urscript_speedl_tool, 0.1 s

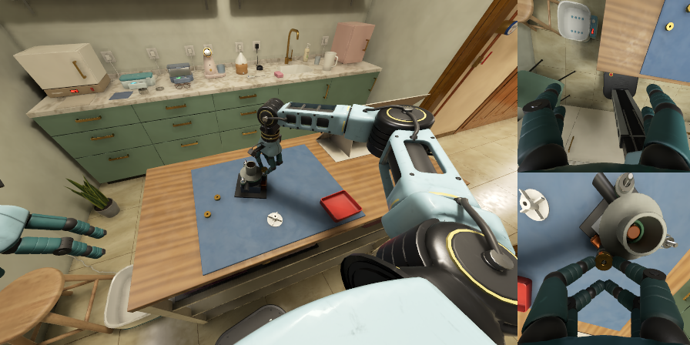R 37 469 476, 0 100 0, -68 0 73, 18, tips 19 -17 131, 19 17 131, -19 7 127, -19 -5 127. L -329 289 82, 0 100 0, 88 0 47, 112, tips 19 66 131, 19 -66 131, -19 -66 131, -19 66 131. Base. Head -28 47. Camera 585, 0 73 69, 100 0 0

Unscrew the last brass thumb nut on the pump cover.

speedl(in_tool([0.000, 0.000, 0.000, 0.00, 0.00, 0.00]), a=5) # right
rq_move(248) # right
set_thumb([0.000, 0.000, 0.000]) # right
set_index([0.000, 0.000, 0.000]) # right
set_middle([0.000, 0.000, 0.000]) # right
set_ring([0.000, 0.000, 0.000]) # right
speedl(in_tool([0.000, 0.000, 0.000, 0.00, 0.00, 0.00]), a=5) # left
rq_move(0) # left
set_thumb([0.000, 0.000, 0.000]) # left
set_index([0.000, 0.000, 0.000]) # left
set_middle([0.000, 0.000, 0.000]) # left
set_ring([0.000, 0.000, 0.000]) # left
set_base([0.000, 0.000, 0.00])
set_head([0.00, 0.00])
